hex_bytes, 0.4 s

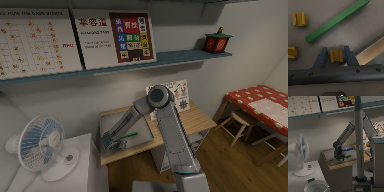R -160 719 388, 9 91 40, 98 0 -22, 41. Base. Camera 745, 0 60 80, 100 0 0

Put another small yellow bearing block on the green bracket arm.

7F580080380381C802D79800800800
